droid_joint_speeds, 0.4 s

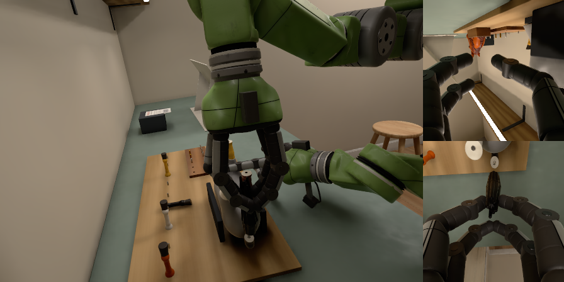R joints -17 34 48 31 136 139 -22, 622 11 165, 3 17 -99, -98 17 0, 9, tips 18 -13 146, 18 12 146, -18 4 146, -18 -6 146. L joints -30 7 -5 97 73 -50 -142, 494 -214 79, 38 -90 -22, 93 37 7, 21, tips 18 4 145, 18 -33 147, -18 -33 146, -18 108 124. Torso joints 688. Base. Camera 733 260 359, -24 -89 -38, -94 31 -12

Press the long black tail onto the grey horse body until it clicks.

[0.00, -0.02, -0.02, 0.02, 0.02, -0.03, 0.02, 1.00, 0.003, 0.000, 0.001, 0.000, 0.000, 0.000, 0.000, 0.000, 0.000, 0.000, 0.000, 0.000, 0.00, 0.00, 0.00, 0.00, 0.00, 0.00, 0.00, 0.83, 0.000, 0.000, 0.000, 0.000, 0.000, 0.000, 0.000, 0.000, 0.000, 0.000, 0.000, 0.000, 0.000, 0.000, 0.000, 0.000]
